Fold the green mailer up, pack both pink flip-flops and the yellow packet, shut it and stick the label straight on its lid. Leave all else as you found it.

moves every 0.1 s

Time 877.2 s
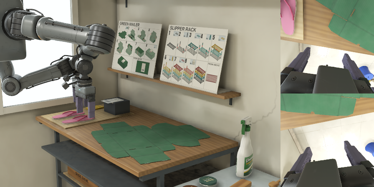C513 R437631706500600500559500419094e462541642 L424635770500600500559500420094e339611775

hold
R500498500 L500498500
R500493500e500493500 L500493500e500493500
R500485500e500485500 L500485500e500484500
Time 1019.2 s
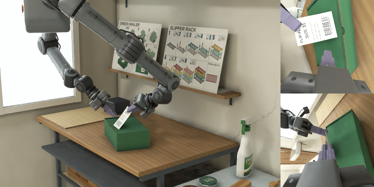C513 R485637739432546557571562534004e488552665 L468647755570571487431571513000e376567819

R511516503 L508500479500496500500
R510517503 L508501481500496500500
R508515503 L507502481500496500500
R504511501 L507503480500496500500
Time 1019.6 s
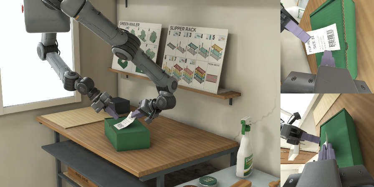C513 R489643740432546557571562534004e483552679 L471647747570571490430571509000e377573809

R501507500 L507503479500496500500
L508503481500496500500
L507503484500496500500
R500501500 L504502490
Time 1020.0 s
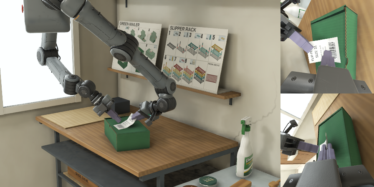C513 R490645741432546557571562534004e482553679 L474648738571571495430571505000e379578798

hold
hold
hold
hold
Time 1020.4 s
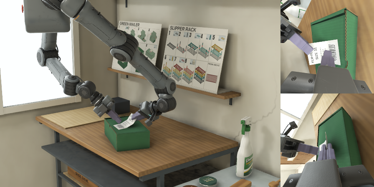C513 R490645741432546557571562534004e482553680 L475648736571571495430571504000e379579797

hold
hold
R500500499
hold
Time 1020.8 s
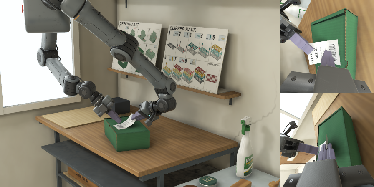C513 R490645740432546557571562534004e482553679 L475648736571571495430571504000e379579797

hold
hold
R501501499500503500500
R502501496500506500500
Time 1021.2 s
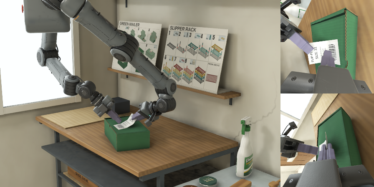C513 R490645740434546560572562531004e482553679 L475648737571571495430571504000e379579797

R502501494500507500500
R502500495500506500500
R501500497500504500500
hold
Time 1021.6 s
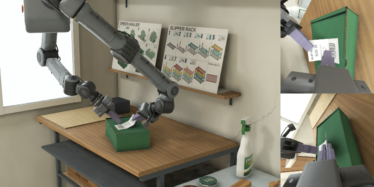C513 R491646738439547564574562526004e483554674 L475648736571571495430571504000e379579797

R500500500
hold
L499500502
L495500514500503500500
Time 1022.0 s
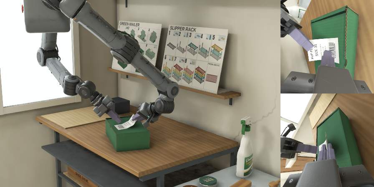C513 R491646738439547564574562526004e483554674 L474648737571571495430571504000e379578797

L490500526500506500500
L488500533501507500500
L489501531500507500500
L492507522500505500500
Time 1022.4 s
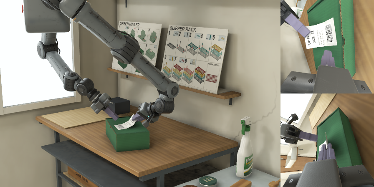C513 R491646738439547564574562526004e483554674 L470649749570571489430571511000e377571812

L495512514500503500500
L498512505
R500499499e499500503 L500509502
R497495496e501500497 L500505500
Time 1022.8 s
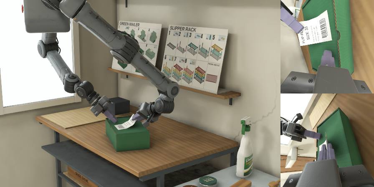C513 R491645738439547564574562526004e483554675 L469653753570570487431571513000e377570815

R494490494e504503481 L500503500
R493487494500500501500e504507470
R495486496e500508468
R495486498e497510468
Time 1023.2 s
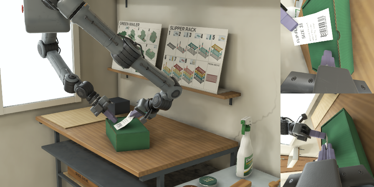C513 R488640737439546564574562525004e484557664 L469653753570570487431571513000e377570815

R495487498500501499500e494512466
R494488497e494509467
R492488497e496505471
R490490498e496504474
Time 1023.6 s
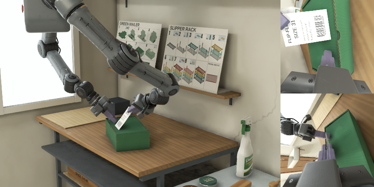C513 R485634735440547565575561525004e482561650 L469653753570570487431571513000e377569815

R489490498500501501500e494505477
R491488498
R493487498501501500500
R496491499
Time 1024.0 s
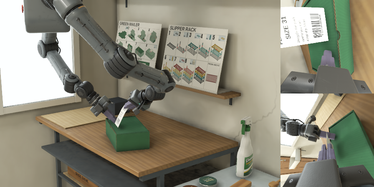C513 R481629735441547566575561524004e479563641 L469653753570570487431571513000e377570815

hold
hold
hold
R501506500
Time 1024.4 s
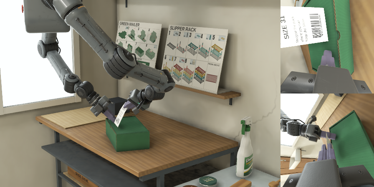C513 R481629735441546566575561524004e478563640 L469653753570570487431571513000e377570815

R503512500500501500500
R506512501
R510510501
R512510502
